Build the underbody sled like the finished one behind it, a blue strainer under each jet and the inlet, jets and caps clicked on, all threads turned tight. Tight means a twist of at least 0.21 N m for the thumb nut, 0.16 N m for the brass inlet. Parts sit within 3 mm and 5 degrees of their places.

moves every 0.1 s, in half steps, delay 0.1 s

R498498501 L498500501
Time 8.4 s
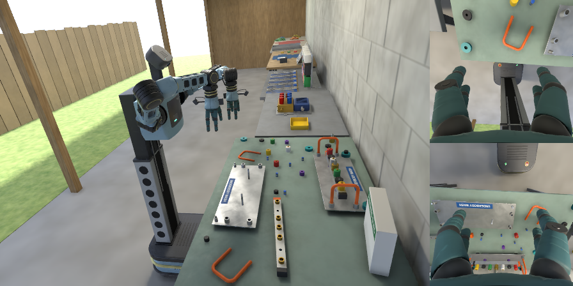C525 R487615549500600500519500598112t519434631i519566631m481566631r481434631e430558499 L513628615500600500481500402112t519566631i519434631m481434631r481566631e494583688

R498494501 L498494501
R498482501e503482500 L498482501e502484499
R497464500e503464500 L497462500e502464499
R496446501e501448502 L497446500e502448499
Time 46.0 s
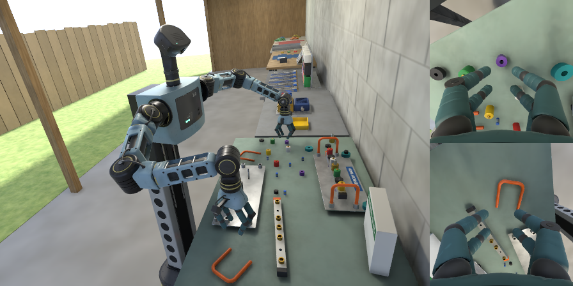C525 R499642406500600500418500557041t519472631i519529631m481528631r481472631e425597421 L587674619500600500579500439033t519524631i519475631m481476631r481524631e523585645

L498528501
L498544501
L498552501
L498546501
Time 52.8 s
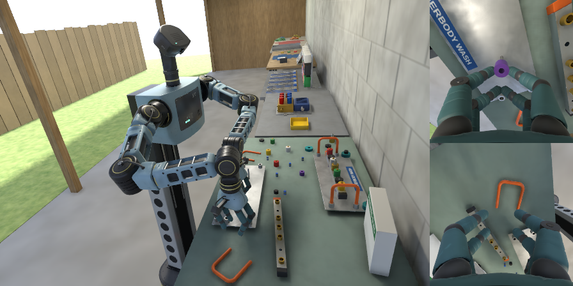C525 R499642405500600500418500557041t519472631i519529631m481528631r481472631e425597421 L505666476500600500580500440017t519517631i519483631m481494628r481506628e527598549

hold
hold
L500514503
L500532503
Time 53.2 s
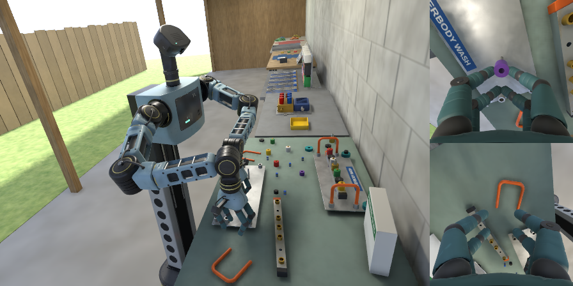C525 R499642406500600500418500557041t519472631i519529631m481528631r481472631e425597421 L505667476500600500580500440017t519517631i519483631m481494628r481506628e527598549

L500552503
L498560504
L498554504
L498542504t500490496i500516493m500506497r500494497
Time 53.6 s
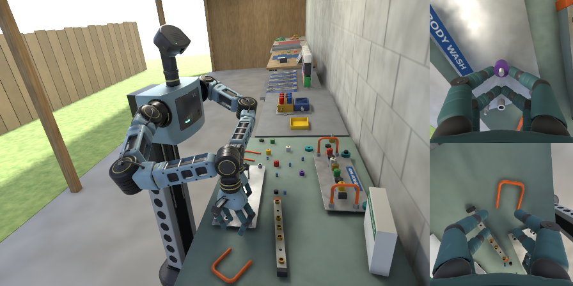C525 R499642406500600500418500557041t519472631i519529631m481528631r481472631e425597421 L505675476500600500580500440017t519517631i519483631m481494628r481506628e525602549

L498524504t500488496i500519492m500509496r500492496
L500510503t500492497i500513495m500503499r500497499
hold
Lt500491497i500514494m500504498r500496498
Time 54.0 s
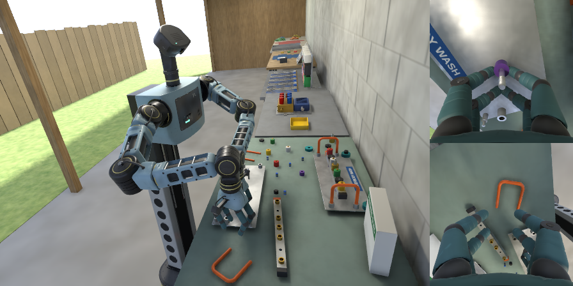C525 R499642406500600500418500557041t519472631i519529631m481528631r481472631e425597421 L505680477500600500580500440017t519517630i519483631m481494628r481507628e524604548

Lt500492497i500513495m500503498r500497498
Lt500494498i500510497m500502499r500498499
Lt500498500i500503499m500501500r500499500
Lt500501500i500499500m500499500r500501500
Lt500503500i500497500m500497500r500503500
Lt500505500i500495500m500495500r500505500
Lt500507500i500494500m500488502r500511502
L498496501t500503500i500497500m500488502r500512502
L498484501m500490502r500510502
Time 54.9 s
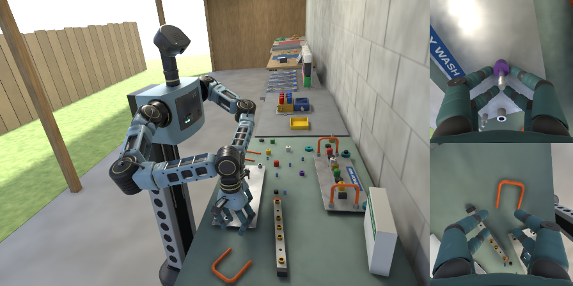C525 R499642406500600500418500557041t519472631i519529631m481528631r481472631e425597421 L505680476500600500580500440028t519522631i519478631m481488628r481512628e524604548

L498464501m500494502r500506502
L498428504m500496501r500504501
L504396507t500501500i500499500m500497501r500503501
L523382522
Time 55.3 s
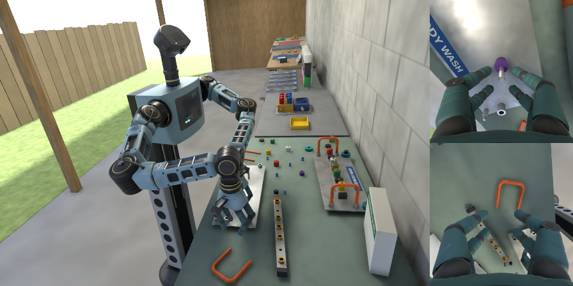C525 R499642406500600500418500557041t519472631i519529631m481528631r481472631e425597421 L505675476500600500580499440030t519523631i519477631m481478631r481522631e525602549

L552390538m500498500
L585430560r500501500
L610474578
L623508588
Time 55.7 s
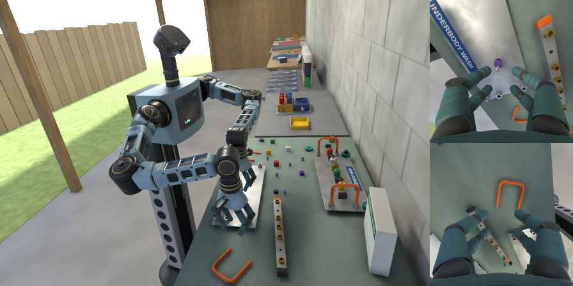C525 R499642405500600500418500557041t519472631i519529631m481528631r481472631e425597421 L512657481501600499580499440032t519524631i519476631m481476631r481524631e534593555

L626522591
L626524591503498500500
L626524591
L626524591
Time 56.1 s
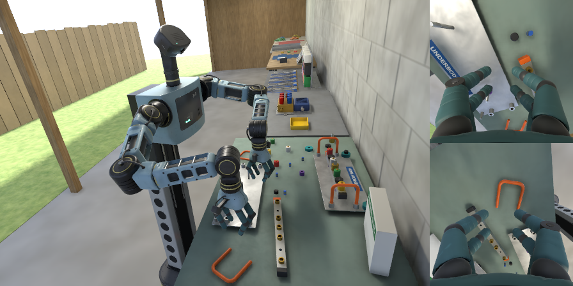C525 R499642406500600500418500557041t519472631i519529631m481528631r481472631e425597421 L534659496500600499580500440032t519524631i519476631m481475631r481524631e542593572

L626524591
L626524591
L627524590499498498500
L623524588
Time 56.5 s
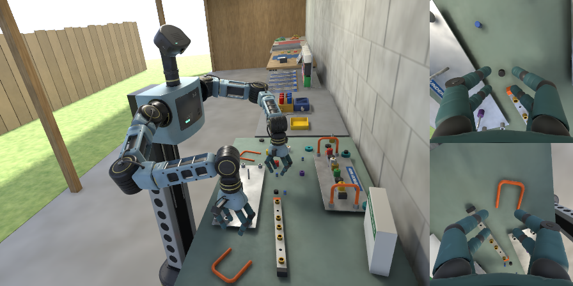C525 R499642406500600500418500557041t519472631i519529631m481528631r481472631e424597421 L557664511500600500580500440032t519524631i519476631m481475631r481524631e545593586

L618524584
L601522573
L581520561
L550522539
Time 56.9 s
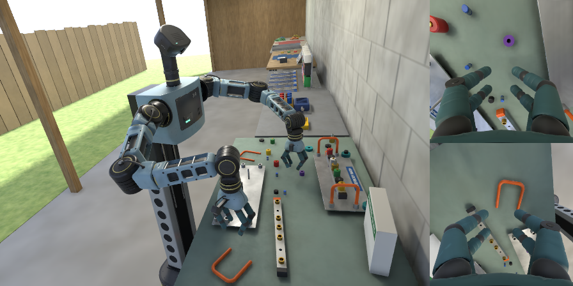C525 R499642406500600500418500557041t519472631i519529631m481528631r481472631e424597421 L577668525499600500581500441032t519524631i519476631m481475631r481524631e545594593

L525524521
L506520508
L498514501
L497508500
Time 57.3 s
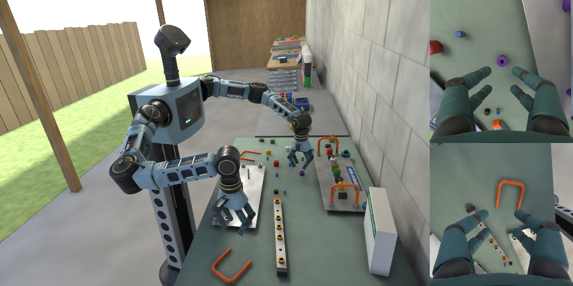C525 R499642406500600500418500557041t519472631i519529631m481528631r481472631e424597421 L584672530500600500581500441032t519524631i519476631m481475631r481524631e545596593

hold
L500502503
hold
hold
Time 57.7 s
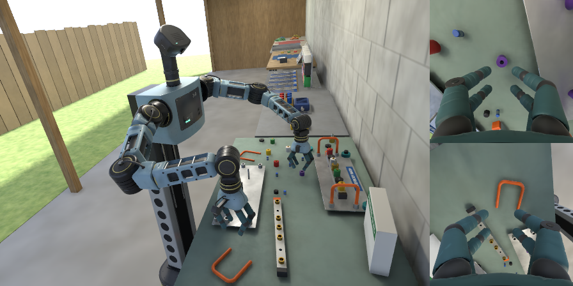C525 R499642406500600500418500557041t519472631i519529631m481528631r481472631e424597421 L584673530500600500581500441032t519524631i519476631m481475631r481524631e545596592

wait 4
L498514501
L498530501
L498546501
L498552501
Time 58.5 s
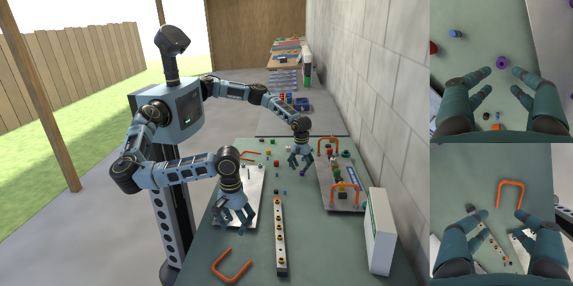C525 R499642406500600500418500557041t519472631i519529631m481528631r481472631e424597421 L584677530500600500581500441032t519524631i519476631m481475631r481524631e544597592

L498546501
L498536504t500495500i500506500m500506500r500494500
L498520504t500497500i500502500m500502500r500497500
Lt500493498i500512497m500512497r500488497
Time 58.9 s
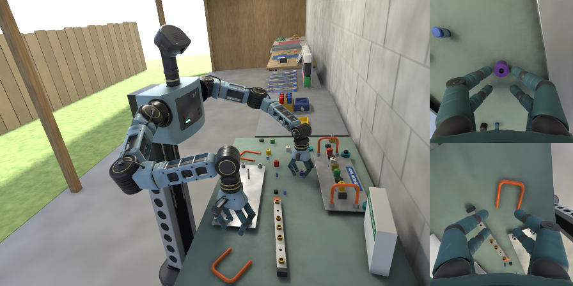C525 R499642406500600500418500557041t519472631i519529631m481528631r481472631e424597421 L584684530500600500581500441027t519522631i519478631m481478631r481522631e543601589

Lt500496500i500505500m500505500r500495500
L498498501t500497501r500496501
Lt500503501i500497501m500502501r500498501
Lt500503500m500503500
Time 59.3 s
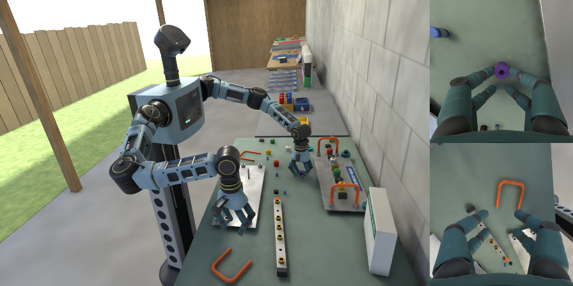C525 R499642406500600500418500557041t519472631i519529631m481528631r481472631e424597421 L584685530500600500581500441020t519519631i519482631m481483631r481516631e543602589

Lt500492497i500511496m500509496r500490496
Lt500483494i500523490m500519491r500480490
Lt500501501i500499501m500500502r500501501
L498496504t500496499i500509497m500502500r500497500
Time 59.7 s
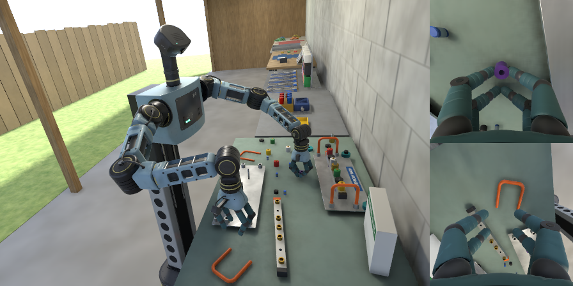C525 R499642406500600500418500557041t519472631i519529631m481528631r481472631e424597421 L584685530500600500581500441017t519517630i519484630m481493627r481505627e543602589

L497484503t500489495i500520491m500512494r500488494
L491470502500498500500t500482492i500528486m500521488r500479488
L463454499500490500500i500526487
L429444496500482500500t500483493i500527486m500519489r500481489
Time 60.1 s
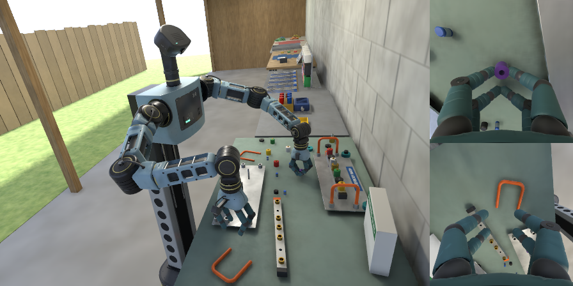C525 R499642406500600500418500557041t519472631i519529631m481528631r481472631e424597421 L584682530500600500581500442016t519517630i519484630m481494628r481505628e543601590

L394442494500474500500
L370446493501468502500e504474546
L359450491501464502500e502478534
L353452491500462503500e502482522
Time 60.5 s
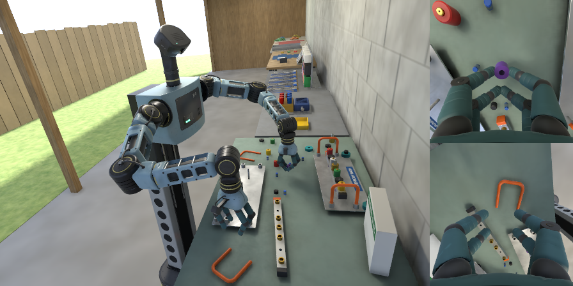C525 R499642406500600500418500557041t519472631i519529631m481528631r481472631e424597421 L566673528501600500589499455016t519517630i519484630m481494628r481504628e544596598

L353452488500462503500
L353452491500462503500
L359454491500464503500
L367456492500466503500
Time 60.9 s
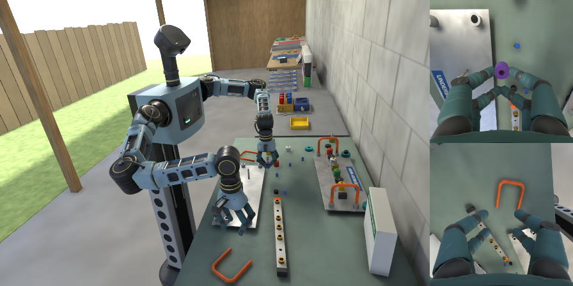C525 R499642406500600500418500557041t519472631i519529631m481528631r481472631e425597421 L541664526501600499597499476016t519517630i519484630m481494628r481504628e545594602

L386470493501472504500
L410484494503478503500
L443504497501486502500
L472516500
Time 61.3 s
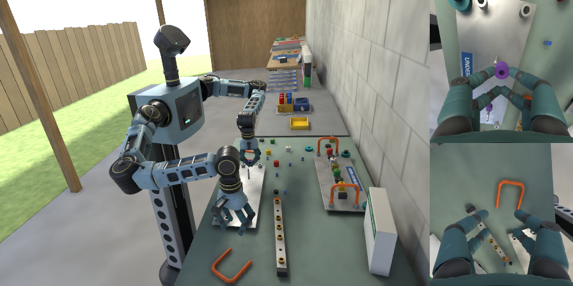C525 R499642406500600500418500557041t519472631i519529631m481528631r481472631e425597421 L523660525501600500600499492016t519517630i519484630m481494628r481504628e545594598

L490518503
L497514503
L500508503
L500506503
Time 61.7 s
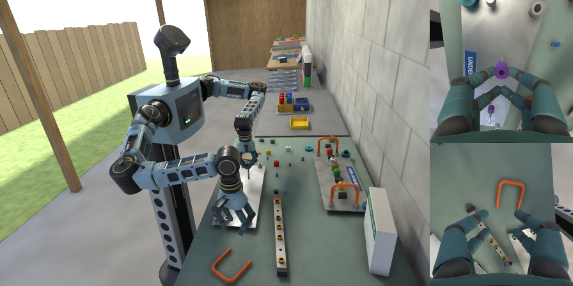C525 R499642406500600500418500557041t519472631i519529631m481528631r481472631e425597421 L521662525500600500600500494016t519517630i519484630m481494628r481504628e545596597

hold
hold
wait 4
L498506501
L498512501
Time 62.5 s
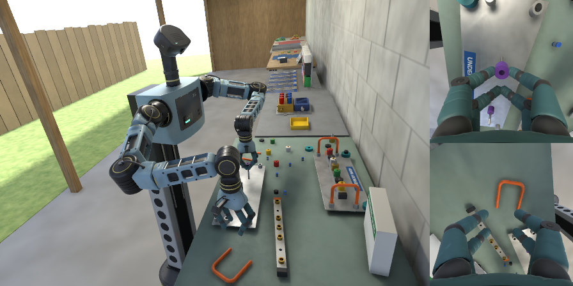C525 R499642406500600500418500557041t519472631i519529631m481528631r481472631e425597421 L521663525500600500600500494016t519517630i519484630m481494628r481504628e544597597

L500516503
L500514503
L500514503
L500512503
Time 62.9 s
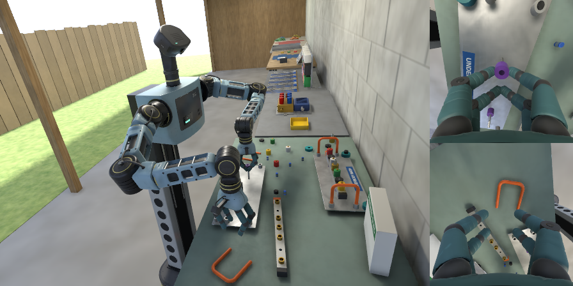C525 R499642406500600500418500557041t519472631i519529631m481528631r481472631e425597421 L521665525500600500600500494016t519517630i519484630m481494628r481504628e544598597

hold
hold
L498500501
hold
hold
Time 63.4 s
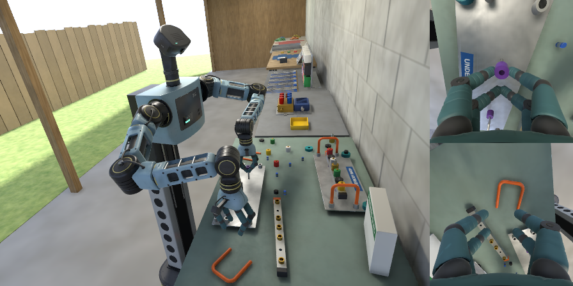C525 R499642406500600500418500557041t519472631i519529631m481528631r481472631e425597421 L521667525500600500600500494016t519517630i519484630m481494628r481504628e544598597

L500514503
L500532503
L500552503
L498560504
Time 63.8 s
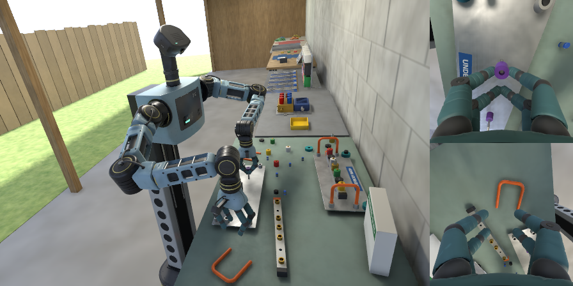C525 R499642406500600500418500557041t519472631i519529631m481528631r481472631e425597421 L521670525500600500600500494016t519517630i519484630m481494628r481504628e544599596

L498556504
L498542504
L500524503
hold
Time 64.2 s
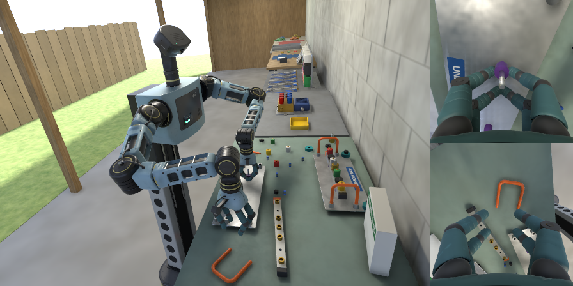C525 R499642406500600500418500557041t519472631i519529631m481528631r481472631e425597421 L521680525500600500600500494016t519517630i519484630m481494628r481504628e542604595

hold
hold
R509504511500496500500 Lt500487495i500521490m500514492r500486492
R521514522500492500500 L498500501t500496499i500508498m500505498r500495498
R543530543500486500500 Lt500501500i500499500m500499500r500501500
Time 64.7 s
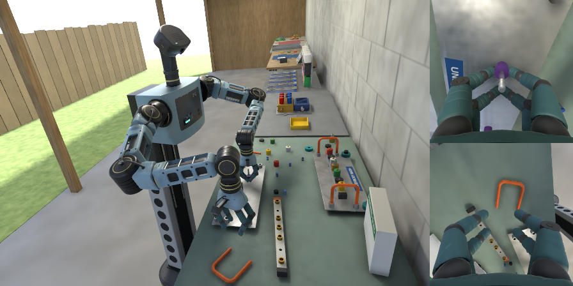C525 R499642406500600500418500557041t519472631i519529631m481528631r481472631e425598421 L521680525500600500600500494016t519517630i519484630m481494628r481505628e542604595

R565544561500480500500 Lt500503500i500497500m500497500r500503500
R583558577499474498500 Lt500504500i500495500m500495500r500505500
R595564585499470498500 L500496503t500507500i500493500m500489501r500513501
R597568591499468498500 L500484503t500505500i500495500m500488502r500514502
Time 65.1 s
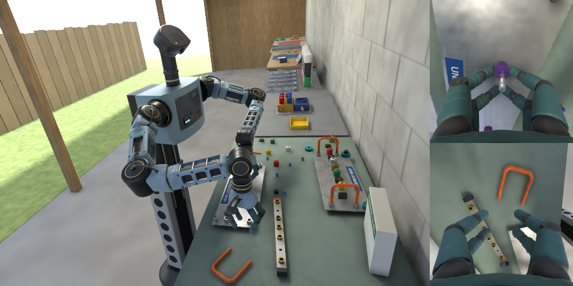C525 R509649414499600501412499548041t519472631i519529631m481528631r481472631e434603423 L521680525500600500600500494023t519520630i519481631m481491628r481508628e542604595

R597568591499468498500 L500464503t500501500m500490502r500511502e508478504
R595566588499468498500 L500428503t500499501m500494502r500507502
R590564584499470498500 L501396504t500497501i500504500m500500501r500500501
R577556572499474498500 L518376519t500496501
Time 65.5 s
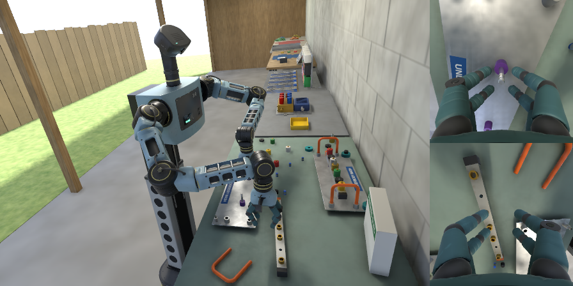C525 R526662429499600500405499530041t519472631i519529631m481528631r481472631e450610430 L521675525500600500600500494031t519524630i519476631m481479630r481521630e543601596

R560548557499480498500 L540376537t500498500i500501500m500500501r500500501
R536538535500488497500 L572402563501498502500t500495498i500507498m500508498r500492498
R518530519500494497500 L597436581501496502500t500499500i500500501m500501500r500499500
R504520507 L613462594t500493498i500510497m500510496r500490496
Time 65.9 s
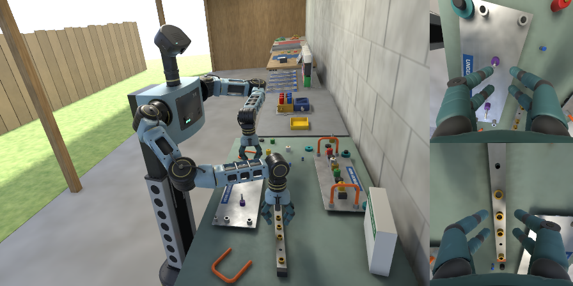C525 R538671439499600500402499517041t519472631i519529631m481528631r481472631e462612438 L527655530500600499600500494023t519520631i519480630m481481631r481519631e545592604

R500512503 L618474597500496500500t500501501i500499501m500499501r500501501
R497506500499500498500 L619478599502496499500t500501501m500497501r500503501
L622478599502496499500e469474569
L622478599502496499500
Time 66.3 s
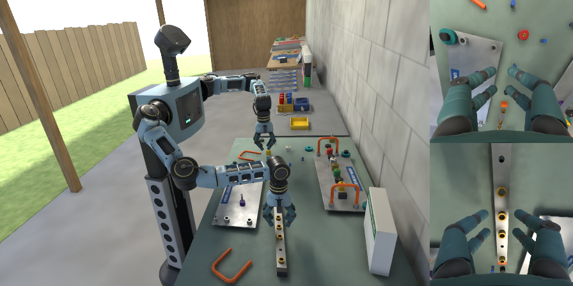C525 R539674440500600500401500516041t519472631i519529631m481528631r481472631e462613439 L547649546500600499600500497019t519518631i519483630m481484630r481516630e540587622

L622478599502496499500
L617480596502496499500
L611480592502496499500
L597482581500496497500
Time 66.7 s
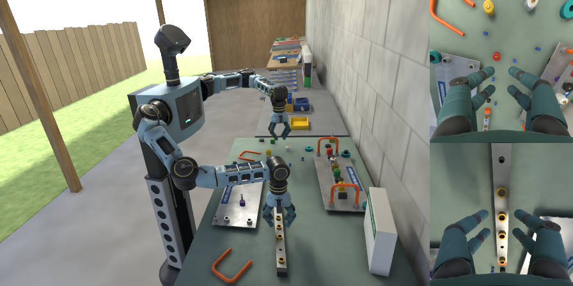C525 R539674440500600500401500516041t519472631i519529631m481528631r481472631e462613439 L569646562499600500600501499021t519519631i519481631m481481631r481519631e535584631

L580486566
L556490547
R497498500 L535492531502498499500
L518494516
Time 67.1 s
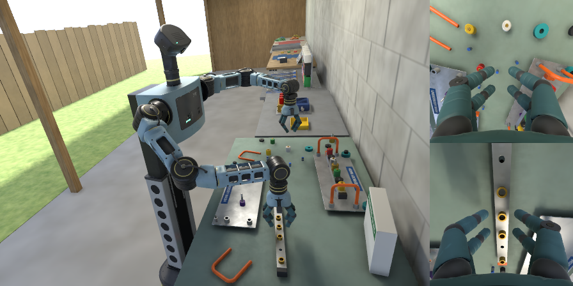C525 R539674440500600500401500516041t519472631i519529631m481528631r481472631e462613439 L584643575499600499600501501021t519519631i519481631m481481631r481519631e534583633

hold
hold
hold
hold
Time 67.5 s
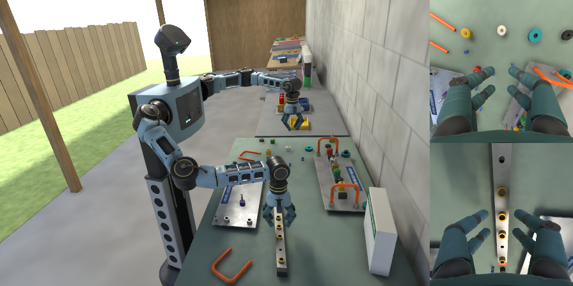C525 R539674440500600500401500517041t519472631i519529631m481528631r481472631e462613439 L587642577500600500600500502021t519519631i519481631m481481631r481519631e534583633

hold
L495500497
hold
L495500497
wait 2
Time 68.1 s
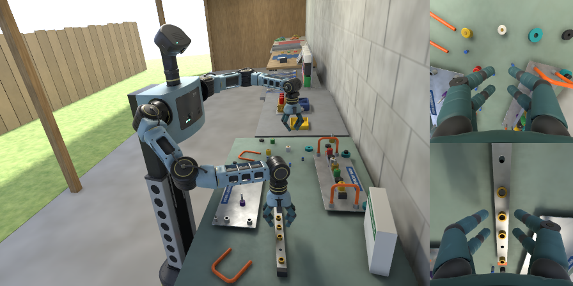C525 R539674440500600500401500517041t519472631i519529631m481528631r481472631e462613439 L586643576500600500600500502021t519519631i519481631m481481631r481519631e534583633

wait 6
R497498500
hold
hold
R496512501
R494528502
R494546502
R496552501
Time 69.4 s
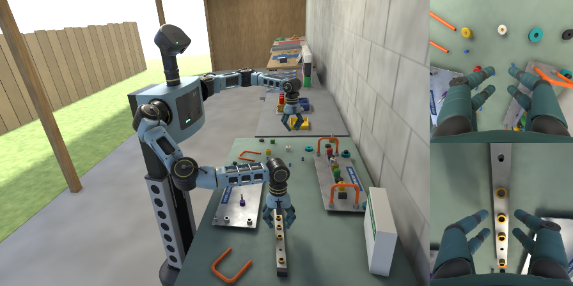C525 R539677440500600500401500517041t519472631i519529631m481528631r481472631e462614439 L586643576500600500600500502021t519519631i519481631m481481631r481519631e534583633

R497546503
R496536501t500506500i500494500m500495500r500506500
R496520501t500512500i500488500m500489500r500512500
R497508500t500512500i500488500m500489500r500512500
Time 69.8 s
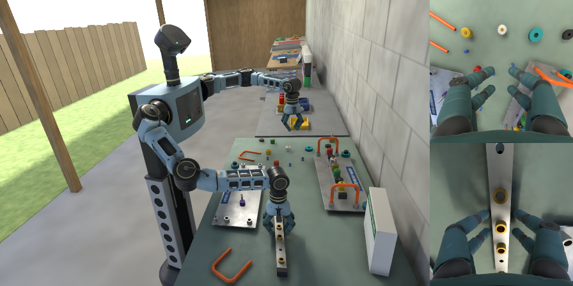C525 R538684440500600500401500517035t519475631i519526631m481526631r481474631e463616441 L586643576500600500600500502021t519519631i519481631m481481631r481519631e534583633

Rt500502499i500496499m500497499r500504499
Rt500512494i500481492m500481492r500519492
Rt500523488i500465480m500465480r500534480
Rt500528485i500459473m500459474r500541473
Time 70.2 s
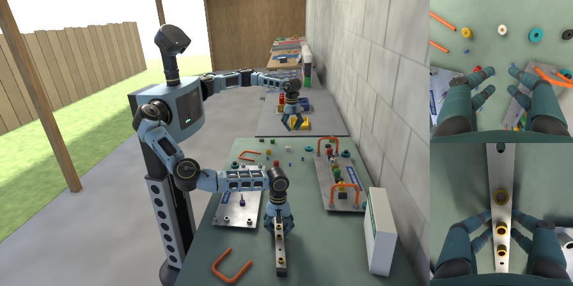C525 R539685441500600500401500517024t519480630i519521631m481521630r481480631e463616442 L586643576500600500600500502021t519519631i519481631m481481631r481519631e534583633

R497498500500498500500i500460474m500460475r500540474
hold
hold
hold
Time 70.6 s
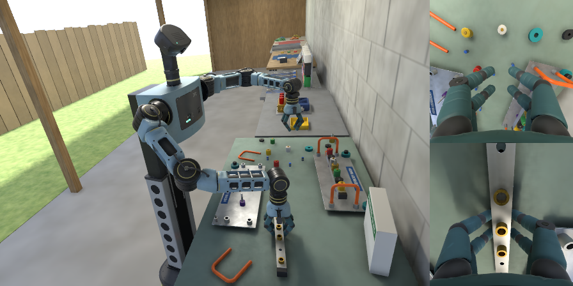C525 R539685440500600500401500516023t519481630i519520630m481520630r481481630e463616442 L586643576500600500600500502021t519519631i519481631m481481631r481519631e534583633

R497482500
R497462500
R498422504500496500500
R493392511500488500500
R485384533500458500500
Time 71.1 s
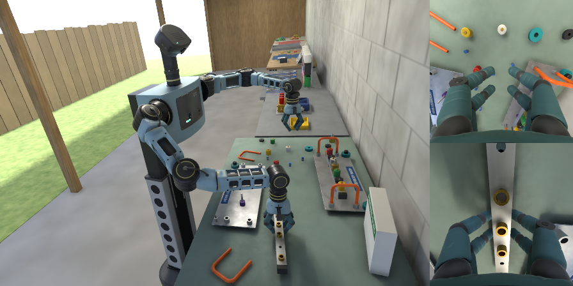C525 R539680441500600500401500515023t519481630i519520630m481520630r481481630e462615440 L586643576500600500600500502021t519519631i519481631m481481631r481519631e534583633

R476400556500426500500
R468434575500400500500e491490486
R466462582500390500500 L497498500
R466482585501384502500
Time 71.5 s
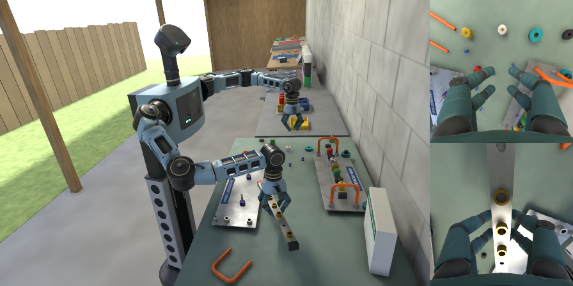C525 R536663448500600499402500480023t519481630i519520630m481520630r481481630e460610435 L586643576500600500600500502021t519519631i519481631m481481631r481519631e534583633

R466488585501384502500
R464490586501382502500
R464490586500382500500t500526487
R464488586500382500500
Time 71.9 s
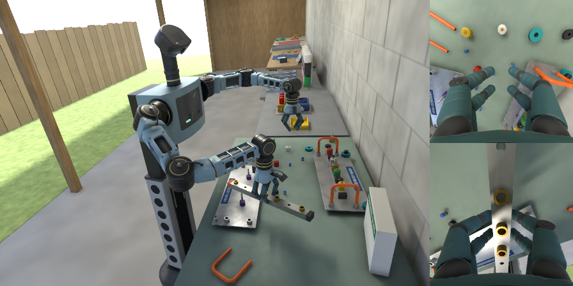C525 R530661463500600499437500423023t519481630i519520630m481520630r481481630e459610435 L586643576500600500600500502021t519519631i519481631m481481631r481519631e534583633

R464488586501384502500
R464488586501384502500
R466490587501384502500
R466488585500384500500
